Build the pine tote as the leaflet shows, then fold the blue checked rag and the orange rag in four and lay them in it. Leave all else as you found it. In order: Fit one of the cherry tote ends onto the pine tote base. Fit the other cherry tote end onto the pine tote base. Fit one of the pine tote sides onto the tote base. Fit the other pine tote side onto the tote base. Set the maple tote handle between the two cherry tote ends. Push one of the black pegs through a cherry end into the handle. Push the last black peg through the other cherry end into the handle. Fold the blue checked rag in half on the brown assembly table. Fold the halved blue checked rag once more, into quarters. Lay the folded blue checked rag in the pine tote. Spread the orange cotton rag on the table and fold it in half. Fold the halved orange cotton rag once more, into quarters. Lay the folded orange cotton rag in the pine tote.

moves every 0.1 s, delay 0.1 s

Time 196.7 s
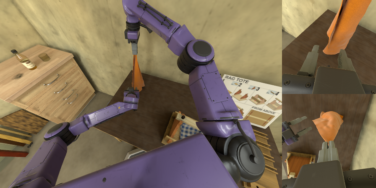C555 R489588381500600501512499599002e544555322 L482645359495553585600500505045e412617272 E483555

L499505515
L500503510
hold
L500500502
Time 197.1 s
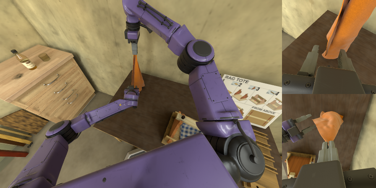C555 R489588381500600501512499599002e544555322 L482647364496553585600500505045e413616273 E483555

L500499500500500500460
L500499500500500500460
L500500500500500500469
L500500500
